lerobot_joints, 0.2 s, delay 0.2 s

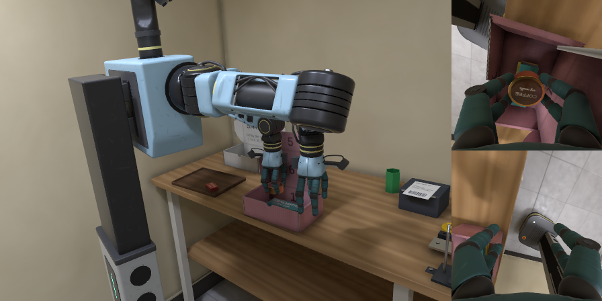R joints 92 81 -117 132 -107 72 25, 332 -288 966, 0 0 -100, -87 -50 0, 84, tips 19 -50 131, 19 50 131, -19 50 131, -19 -50 131. L joints 70 10 -99 85 71 -76 -72, 413 -26 899, 0 0 -100, 87 49 0, 37, tips 19 26 131, 19 -27 131, -19 -28 131, -19 27 131. Torso joints 812. Base. Camera -290 -918 1410, 48 82 -31, 84 -53 -10
{"right_j1.pos": 92.5, "right_j2.pos": 80.5, "right_j3.pos": -116.9, "right_j4.pos": 132.4, "right_j5.pos": -107.0, "right_j6.pos": 72.1, "right_j7.pos": 24.6, "right_grip.pos": 75, "right_thumb_x.pos": 18.5, "right_thumb_y.pos": -50.0, "right_thumb_z.pos": 131.0, "right_index_x.pos": 18.6, "right_index_y.pos": 49.7, "right_index_z.pos": 131.2, "right_middle_x.pos": -18.6, "right_middle_y.pos": 50.3, "right_middle_z.pos": 131.1, "right_ring_x.pos": -18.6, "right_ring_y.pos": -50.0, "right_ring_z.pos": 130.9, "left_j1.pos": 70.3, "left_j2.pos": 10.3, "left_j3.pos": -99.5, "left_j4.pos": 85.0, "left_j5.pos": 71.2, "left_j6.pos": -75.8, "left_j7.pos": -71.9, "left_grip.pos": 33, "left_thumb_x.pos": 18.8, "left_thumb_y.pos": 26.4, "left_thumb_z.pos": 130.6, "left_index_x.pos": 18.6, "left_index_y.pos": -27.1, "left_index_z.pos": 130.9, "left_middle_x.pos": -18.6, "left_middle_y.pos": -27.8, "left_middle_z.pos": 130.9, "left_ring_x.pos": -18.6, "left_ring_y.pos": 27.4, "left_ring_z.pos": 131.0, "t1.pos": 811.7, "forward.pos": 0.0, "left.pos": 0.0, "turn_left.pos": 0.0}

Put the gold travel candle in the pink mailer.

{"right_j1.pos": 92.5, "right_j2.pos": 80.5, "right_j3.pos": -116.9, "right_j4.pos": 132.4, "right_j5.pos": -107.0, "right_j6.pos": 72.1, "right_j7.pos": 24.6, "right_grip.pos": 75, "right_thumb_x.pos": 18.5, "right_thumb_y.pos": -50.1, "right_thumb_z.pos": 131.0, "right_index_x.pos": 18.6, "right_index_y.pos": 50.0, "right_index_z.pos": 131.1, "right_middle_x.pos": -18.6, "right_middle_y.pos": 50.1, "right_middle_z.pos": 131.1, "right_ring_x.pos": -18.6, "right_ring_y.pos": -50.3, "right_ring_z.pos": 130.8, "left_j1.pos": 70.3, "left_j2.pos": 10.7, "left_j3.pos": -99.6, "left_j4.pos": 85.3, "left_j5.pos": 71.0, "left_j6.pos": -75.6, "left_j7.pos": -71.9, "left_grip.pos": 20, "left_thumb_x.pos": 18.6, "left_thumb_y.pos": 18.5, "left_thumb_z.pos": 129.1, "left_index_x.pos": 18.6, "left_index_y.pos": -14.4, "left_index_z.pos": 128.2, "left_middle_x.pos": -18.6, "left_middle_y.pos": -15.0, "left_middle_z.pos": 128.3, "left_ring_x.pos": -18.6, "left_ring_y.pos": 14.4, "left_ring_z.pos": 128.4, "t1.pos": 811.7, "forward.pos": -0.1, "left.pos": 0.0, "turn_left.pos": 0.0}
